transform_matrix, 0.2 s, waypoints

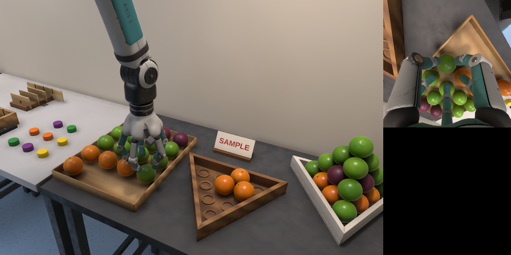R 520 104 931, 0 0 -100, -26 97 0, 57, tips 0 -36 147, 35 -11 147, 22 29 146, -22 29 147, -34 -11 147. Base. Camera 194 -467 1404, 57 66 -49, 77 -64 4
matrix: -0.967 -0.255 0.004 0.520 -0.255 0.967 -0.001 0.104 -0.003 -0.002 -1.000 0.931; gripper: 0.057; thumb: 0.000 -0.036 0.147; index: 0.035 -0.011 0.147; middle: 0.022 0.029 0.146; ring: -0.022 0.029 0.147; little: -0.034 -0.011 0.147
base: 0.000 0.000 0.000

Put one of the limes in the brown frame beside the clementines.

matrix: -0.967 -0.255 0.004 0.521 -0.255 0.967 -0.001 0.104 -0.004 -0.002 -1.000 0.919; thumb: 0.000 -0.036 0.146; ring: -0.022 0.029 0.146; little: -0.034 -0.011 0.146
